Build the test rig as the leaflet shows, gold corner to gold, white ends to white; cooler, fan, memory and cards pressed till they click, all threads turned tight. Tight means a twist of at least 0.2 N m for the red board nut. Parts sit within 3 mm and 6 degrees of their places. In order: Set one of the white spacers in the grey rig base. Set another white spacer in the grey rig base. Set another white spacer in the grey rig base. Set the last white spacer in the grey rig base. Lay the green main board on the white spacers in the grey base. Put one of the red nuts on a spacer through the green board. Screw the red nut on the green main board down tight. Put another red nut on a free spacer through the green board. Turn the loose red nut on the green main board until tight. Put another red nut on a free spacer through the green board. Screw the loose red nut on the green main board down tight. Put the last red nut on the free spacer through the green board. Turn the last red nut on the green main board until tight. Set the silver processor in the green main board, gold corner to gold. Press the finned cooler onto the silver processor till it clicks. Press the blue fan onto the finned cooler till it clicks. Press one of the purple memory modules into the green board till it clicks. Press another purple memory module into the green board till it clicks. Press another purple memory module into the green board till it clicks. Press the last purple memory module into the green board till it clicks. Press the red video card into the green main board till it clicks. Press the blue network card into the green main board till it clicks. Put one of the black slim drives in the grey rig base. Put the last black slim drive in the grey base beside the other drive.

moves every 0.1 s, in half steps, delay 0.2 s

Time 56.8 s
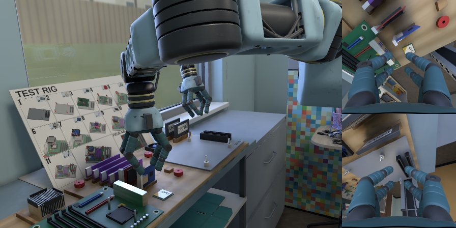C513 R526554506520593469583501555022t519480631i519519631m481519631r481481631e590489528 L483563395501600499584500554025t518521631i519480631m481480631r481521631e513492327

R512492514 L480522472509442511500
L489512483505466507500
hold
R503500501 L501500497
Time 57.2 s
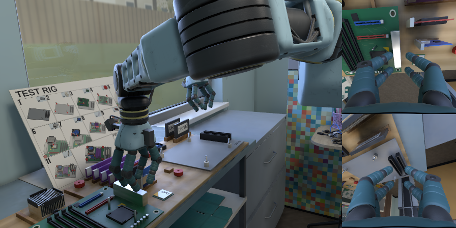C513 R528552510521593469583500556023t519480631i519519631m481519631r481481631e593488530 L479568390494600504558500581025t518521631i519480631m481480631r481521631e518495322

hold
hold
hold
hold
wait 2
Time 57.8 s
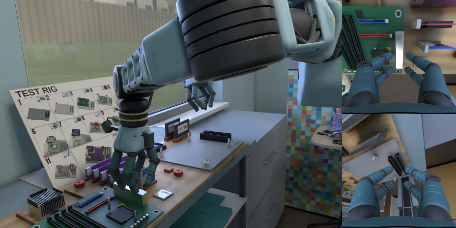C513 R528552510521593469583500556023t519480631i519519631m481519631r481481631e593488530 L479568390494600505556500583025t518521631i519480631m481480631r481521631e518495322

L504508500
L504518500499500503500
L504530500
L504536500
L504536500501500502500
L504528498
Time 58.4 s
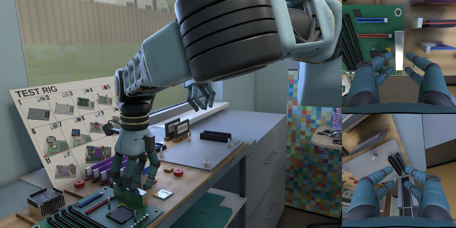C513 R528552510521593469583500556023t519480631i519519631m481519631r481481631e593488530 L479571390493600504556501583025t518521631i519480631m481480631r481521631e518495323

L504516500
hold
hold
L502500499t500495500i500505500m500504500r500495500
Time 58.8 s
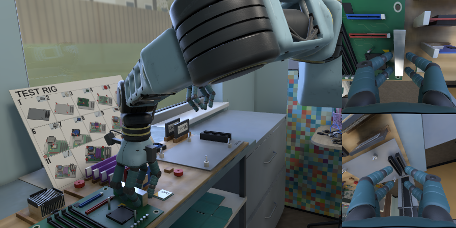C513 R528552510521593469583500556023t519480631i519519631m481519631r481481631e593488530 L479576390492600504556501583025t518521631i519480631m481480631r481521631e517496323

hold
Lt500495500i500505500m500504500r500495500
Lt500495500i500505500m500504500r500495500
Lt501500500i500505500m500504500r500495500
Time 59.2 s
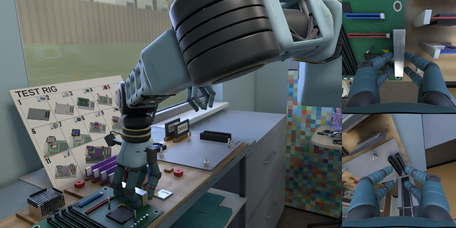C513 R528552510521593469583500556023t519480631i519519631m481519631r481481631e593488530 L479576390492600504556501583018t518517631i519483631m481483631r481517631e517496323

L503498501t500499500i500501500m500501500r500499500
R502500499 Lt500485493i500523489m500522490r500478489
Lt500471483i500541470m500540472r500459471
Lt500463474i500550453m500548455r500451454
R504500500 Lt500465475m500547456
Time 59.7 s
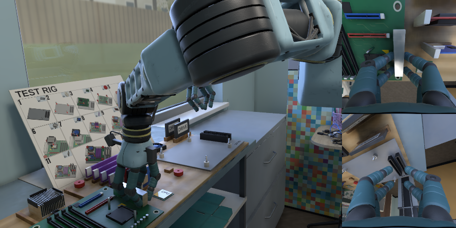C513 R528552510521593469583500556023t519480631i519519631m481519631r481481631e593488530 L479576390492600504556501583011t519513630i519486631m481486630r481513631e517496323

Li500548454
Lt500466476r500453456
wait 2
L502486499
L502474499
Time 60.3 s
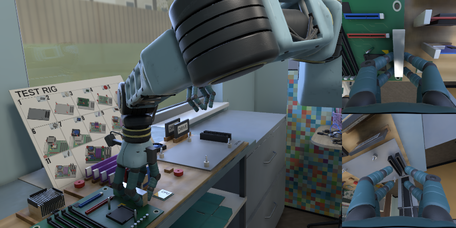C513 R528552510521593469583500556023t519480631i519519631m481519631r481481631e593488530 L479576390492600504556501583010t519513630i519486631m481487630r481513630e517496323

L503460501
L503450501
L503450501
L503452501
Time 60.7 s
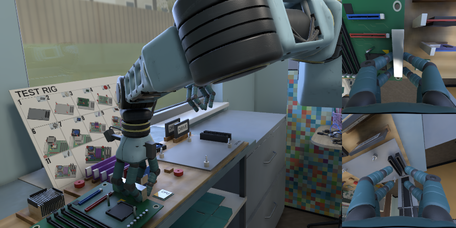C513 R528552510521593469583500556023t519480631i519519631m481519631r481481631e593488530 L479571390493600505556500583010t519512629i519486631m481486630r481513630e518496322

L504468500
Lt499467478
L502492499
hold
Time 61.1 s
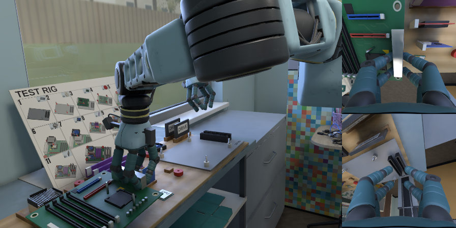C513 R528552510521593469583500556023t519480631i519519631m481519631r481481631e593488530 L479566390493600505556500583010t519512629i519486631m481486630r481513630e519495321

hold
L503480501
L504464505499494503500
L510450518496472502500
L515444537496446502500
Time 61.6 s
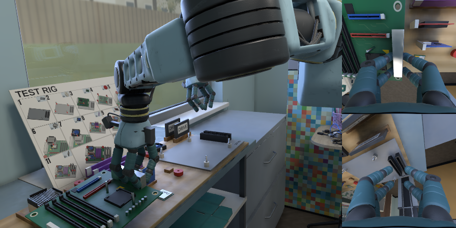C513 R528552510521593469583500556023t519480631i519519631m481519631r481481631e593488530 L479564390493600505556500583010t518512629i519486631m481486630r481513630e520495321

L521456552496422500500t500467478i500549453m500548455r500454458
L524474564496408500500e449472554
L526488567496402500500e444472562
L526494567496398500500e445468571
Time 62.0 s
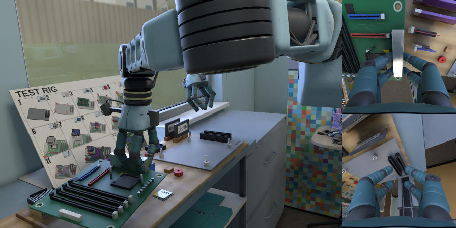C513 R528552510521593469583500556023t519480631i519519631m481519631r481481631e593488530 L481557395492600501528501596010t518512629i519486631m481486630r481513630e514493326

L528496566497398499500
L528496566497396499500
L527496565497396497500
L525496565498398496500
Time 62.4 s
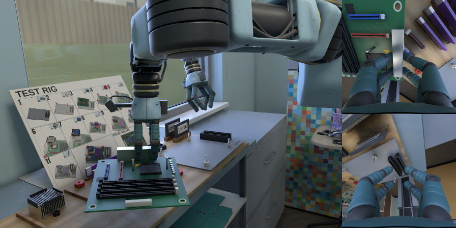C513 R528552510521593469583500556023t519480631i519519631m481519631r481481631e593488530 L485557406494600496471503596010t518512629i519486631m481486630r481513630e506488337

L525498565498398496500
L526496567499398498500
L528496566501396497500e477488564
L528496566501396497500e481488558
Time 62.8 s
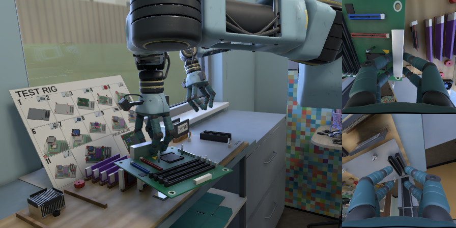C513 R528552510521593469583500556023t519480631i519519631m481519631r481481631e593488530 L489556417500600493423504564010t518512629i519486631m481486631r481513630e501486348

L527496565502396495500e484488556
L527498565502398495500
L525498565503398497500
L527496565503398497500t500468479i500549452m500548454
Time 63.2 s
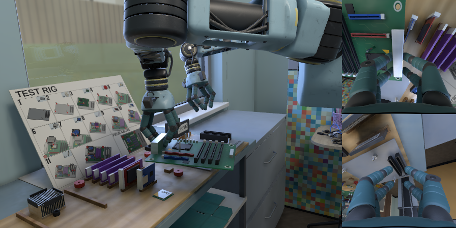C513 R528552510521593469583500556023t519480631i519519631m481519631r481481631e593488530 L493556428505600496401505510010t518512629i519486631m481486631r481513630e498485357

L526496563504398498500
L528500562504398498500
L525514561506400498500
L524528557506408498500e495506545
